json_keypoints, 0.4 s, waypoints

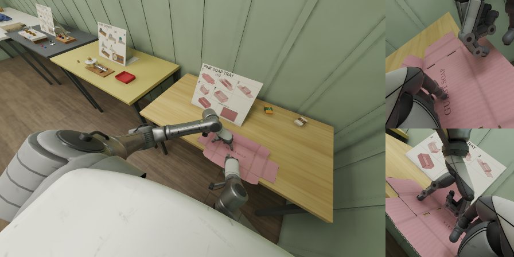R 419 -15 836, 34 6 -94, 91 22 34, 18, tips 16 27 122, 17 75 124, 7 47 80, -11 43 72. L 539 43 813, 1 -1 -100, -7 100 -1, 77, tips 8 13 132, 17 -112 134, 7 -47 81, -11 -44 71. Base. Camera 113 34 1523, 52 27 -81, 46 -89 0
{"right": {"points": [378.7, -23.0, 948.7, 401.6, -19.5, 829.4, 436.4, -11.3, 842.3], "thumb": [15.7, 26.7, 122.5], "index": [17.4, 74.8, 123.6], "middle": [6.7, 47.1, 80.3], "ring": [-11.0, 43.4, 71.7]}, "left": {"points": [538.3, 44.3, 933.4, 535.8, 91.1, 812.9, 542.5, -5.3, 814.0], "thumb": [8.3, 13.4, 131.6], "index": [16.6, -111.6, 134.5], "middle": [6.5, -47.2, 80.5], "ring": [-10.7, -43.6, 71.3]}, "base": [0.0, 0.0, 0.000]}

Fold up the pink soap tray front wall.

{"right": {"points": [388.2, -21.9, 908.7, 421.1, -15.0, 792.1, 454.0, -8.2, 807.6], "thumb": [15.7, 26.1, 123.4], "middle": [6.7, 47.1, 79.9], "ring": [-10.9, 43.8, 71.6]}, "left": {"points": [539.5, 43.3, 918.5, 536.7, 87.1, 799.7, 542.3, 6.2, 797.4], "thumb": [9.4, 5.3, 133.9], "index": [14.8, -97.1, 137.4], "middle": [6.4, -47.1, 80.6], "ring": [-11.2, -43.0, 71.6]}, "base": [0.4, -0.1, 0.000]}
